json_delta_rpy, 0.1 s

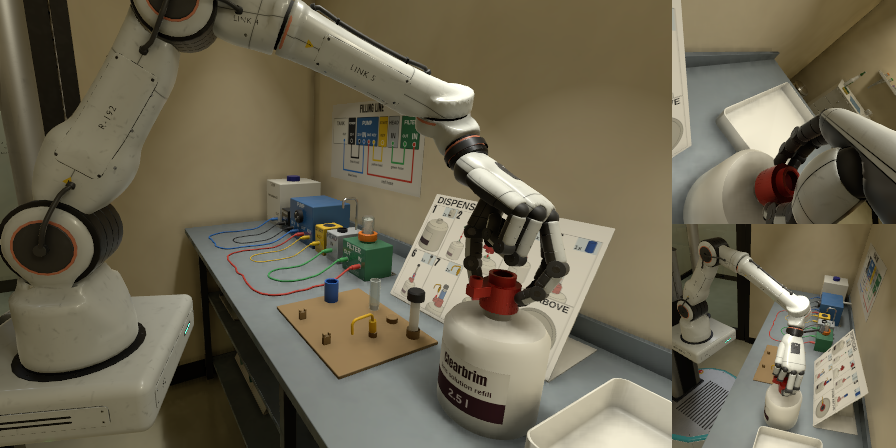R 687 -102 968, -14 -12 -98, 57 -82 2, 49, tips 20 30 177, 34 100 178, 9 101 178, -14 61 79, -31 60 72. Base. Camera 354 -560 1182, 17 96 -24, 99 -17 2

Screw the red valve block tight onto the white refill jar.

{"arm": {"grip": 0.39, "thumb": {"thumb_x": 0.2, "thumb_y": -2.4, "thumb_z": 0.0}, "index": {"index_x": 0.1, "index_y": 3.2, "index_z": 0.1}, "middle": {"middle_x": 0.0, "middle_y": 2.3, "middle_z": 0.0}, "ring": {"ring_x": 0.1, "ring_y": -0.6, "ring_z": 1.2}, "little": {"little_x": -0.6, "little_y": 0.4, "little_z": 1.1}}}
